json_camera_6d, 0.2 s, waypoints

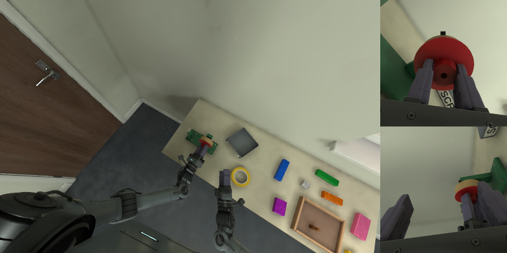R 175 237 742, 7 -93 37, 0 37 93, 94. L 82 119 856, 53 -79 32, 57 6 -82, 32. Base. Camera 932, 0 -37 -93
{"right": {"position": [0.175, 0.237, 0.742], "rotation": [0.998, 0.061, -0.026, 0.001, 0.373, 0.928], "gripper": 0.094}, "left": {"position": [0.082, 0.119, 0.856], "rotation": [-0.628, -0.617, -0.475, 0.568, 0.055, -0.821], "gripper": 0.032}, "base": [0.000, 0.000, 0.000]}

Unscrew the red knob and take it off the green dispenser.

{"right": {"position": [0.175, 0.236, 0.742], "rotation": [0.998, 0.061, -0.026, 0.001, 0.372, 0.928], "gripper": 0.094}, "left": {"position": [0.081, 0.118, 0.857], "rotation": [-0.837, -0.431, 0.338, -0.129, -0.445, -0.886], "gripper": 0.021}, "base": [0.000, 0.000, 0.000]}
